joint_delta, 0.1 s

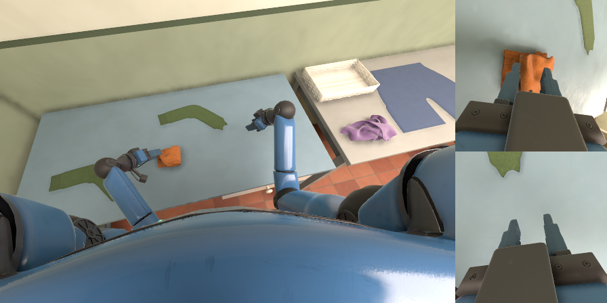R joints 5 9 108 23 -95 -42, 558 -167 910, 38 36 -85, 69 -72 0, 40. L joints 34 -6 114 40 -90 -10, 460 298 872, 55 -41 -73, 13 -82 56, 35. Torso joints 676. Base. Camera 92 -6 1581, 44 -4 -90, -9 -100 0

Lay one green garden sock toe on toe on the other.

R449537435486537520500 L470529520452490541500 B500500500
